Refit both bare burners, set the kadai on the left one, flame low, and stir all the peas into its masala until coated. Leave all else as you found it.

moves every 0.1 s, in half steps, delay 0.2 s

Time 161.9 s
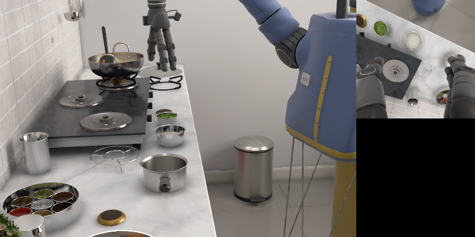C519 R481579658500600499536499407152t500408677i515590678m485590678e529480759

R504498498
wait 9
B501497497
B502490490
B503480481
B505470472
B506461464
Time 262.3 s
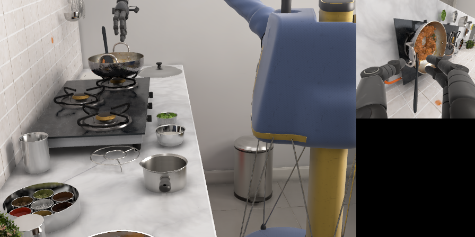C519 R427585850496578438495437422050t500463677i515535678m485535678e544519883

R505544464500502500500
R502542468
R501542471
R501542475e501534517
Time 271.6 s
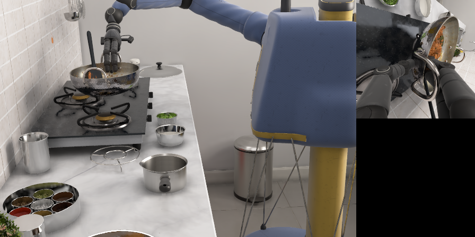C519 R429600725499570429499429430000t500487676i515509678m485508677e510543868

R505506445486500502500e470540474
R504508449e473542475
R504510454e475542476
R503508461e479542484
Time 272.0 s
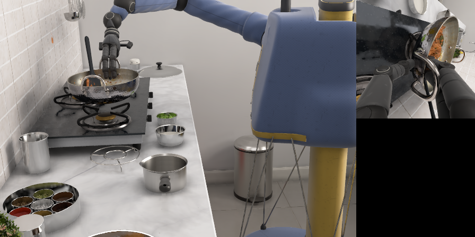C519 R430603711500570429500429430000t500487676i515509678m485508677e503545859

R503504474e484540490
R504496489e491534500
Ri500477487e496532506
Re496530506
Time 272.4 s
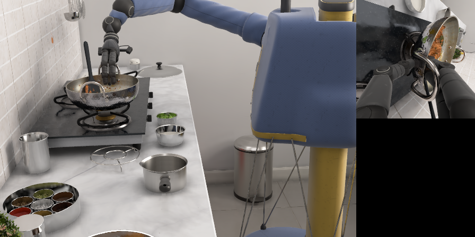C519 R430607704500570429500429430000t500487676i515509678m485508677e498546854

R502492499486500502500e498534505
Re495532504
Re495530504
R504490500e498530505
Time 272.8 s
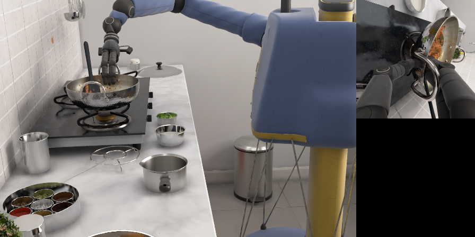C519 R430607704500570428501428430000t500487676i515509678m485508677e499547854

R504490500e496530506
R503496501e495534504
R500504500e493540503
R500510500e495542503
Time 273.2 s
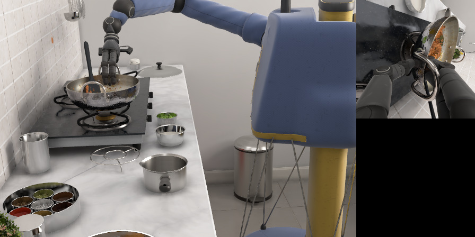C519 R430607704500570428501428430000t500487676i515509678m485508677e499547854

R502508499e495542504
R504504498e495540504
R504498498e497536504
R504500500489500501500e497530499
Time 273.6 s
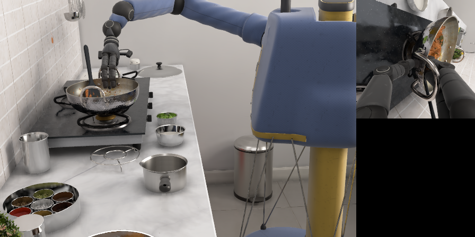C519 R429610704500570428501428430000t500487676i515509678m485508677e498549854

R503498501496502500500e494512487
R502498499500502500500e491496480
R504500498504500500500e489494472
R504500498503500501500i500476486m500482491e487494473
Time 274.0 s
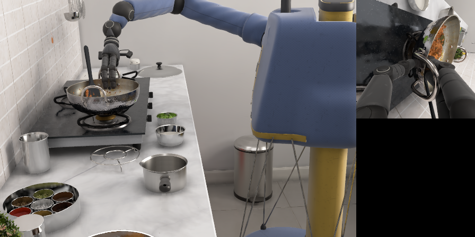C519 R429611704499571430500430429000t500488676i515509678m485508677e498548854

Re491502480
Re490500483
R502498499e490498483
Re489498481
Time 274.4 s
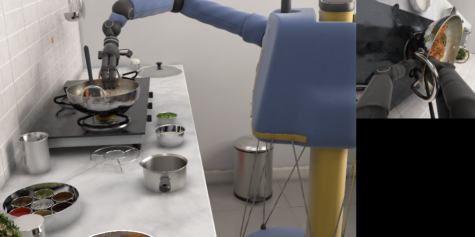C519 R429611704500573432500432427000t500489675i515510678m485509678e497546852

Re491498480
Re491498480
R501498497500500500500t500515494i500486494m500490496
Rt500499500i500499500m500499500
Rt500498500i500501500m500501500
Rt500498500i500502500m500502500
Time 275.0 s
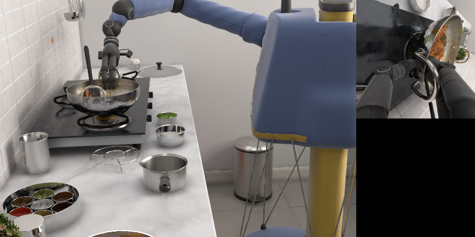C519 R429611704500573432500432427000t500489675i515510678m485509678e497546852

Rt500497499i500503499m500503499
Rt500492500i500509499m500509499
Rt500481500i500518499m500519499
Rt500481501i500519500m500520500
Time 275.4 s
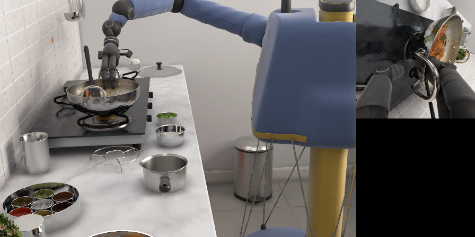C519 R429611704500573432500432427004t500486676i515513678m485512678e497546852

Rt500488501m500514501
hold
Ri500502500
Rt500499500
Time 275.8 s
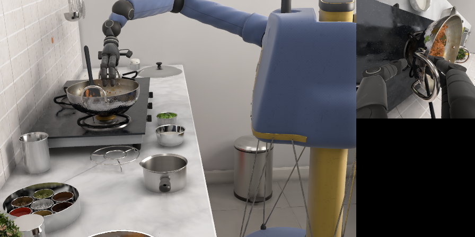C519 R429611704500573432500432427043t500467676i515532678m485531677e497546852

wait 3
R503498496503500501500
R503500496509500500500
R501500497509500500500
R501498497
R502496499503500501500
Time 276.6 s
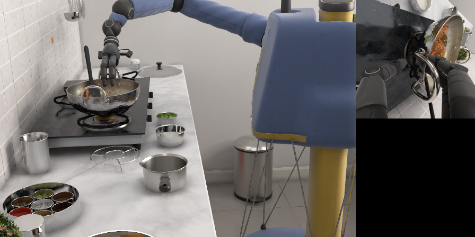C519 R430611704500575433500433425046t500465677i515534678m485533678e497545850

hold
R501494497t500496500i500504500m500505500
R502478499500504500500t500487500i500512500m500513500
R504458505499506498500t500480500i500520500m500520500
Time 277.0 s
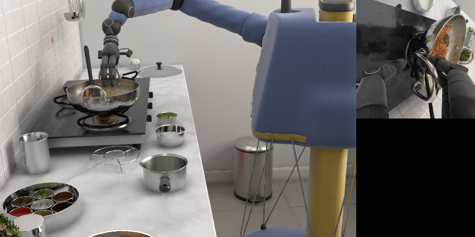C519 R429611704499576435501435424046t500465677i515534678m485533678e497543849

R505446511497506499500t500475500i500525500m500525500
R505444515498506501500t500480500i500521500m500521500e519480517
R503438521500504500500e523470516
R504434527e525468515
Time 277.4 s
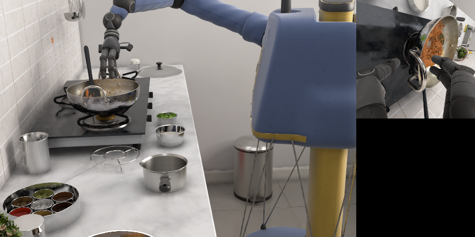C519 R430604706498576435498435424085t500445677i515553678m485553679e499541851

R503426534e527470518
R504422545502500499500e531464518
R505442557513500498500e534446506
R507472565527498500500e531428485
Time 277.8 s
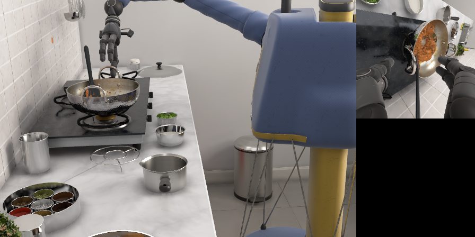C519 R430590712496575434496434425109t500434677i515565678m485565678e505533855

R507516565543494502500e520408448
R508554563557494499500e508396410
R508574558565494498500
R508578558568494498500
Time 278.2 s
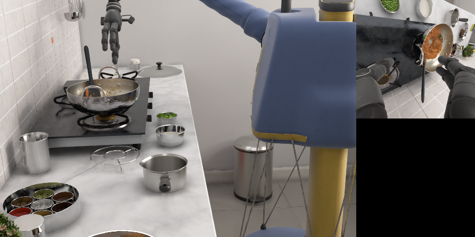C519 R432585727497585448498448415109t500433677i515565678m485565678e511518852

R509582560559494498500
R509582560544496499500e481474423
R506568550526498499500
R506548535
